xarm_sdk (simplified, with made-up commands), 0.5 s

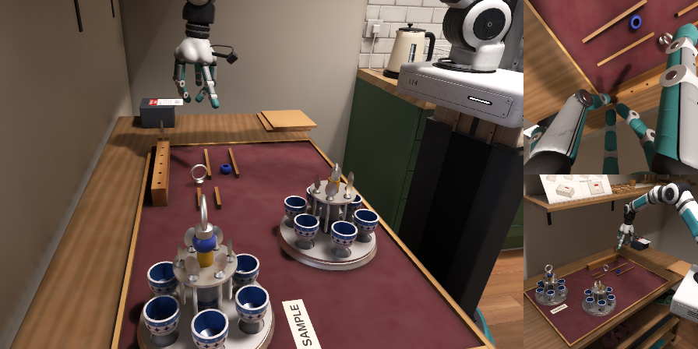R 668 -319 179, 12 -2 -99, 98 -13 12, 15, tips 0 -15 147, 111 -36 131, 10 13 147, -9 12 147, -112 -36 130. Base. Camera 937 601 431, -42 -79 -45, -89 45 4
arm.set_servo_cartesian([667.5, -319.4, 179.1, 173.0, 0.3, 82.5])
arm.set_gripper_position(82)
arm.move_thumb(0.0, -15.3, 146.6)
arm.move_index(111.1, -35.6, 130.9)
arm.move_middle(9.7, 13.1, 146.7)
arm.move_ring(-9.1, 12.3, 146.7)
arm.move_little(-112.2, -36.0, 129.8)
base.move(0.0, 0.0, 0.0)

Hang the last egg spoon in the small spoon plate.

arm.set_servo_cartesian([746.8, -354.2, 148.9, 172.0, -0.2, 74.8])
arm.set_gripper_position(81)
arm.move_thumb(0.0, -15.2, 146.6)
arm.move_index(114.3, -36.6, 127.6)
arm.move_middle(9.5, 13.0, 146.6)
arm.move_ring(-9.0, 12.3, 146.8)
arm.move_little(-112.7, -36.1, 129.2)
base.move(-0.1, 0.1, 0.0)
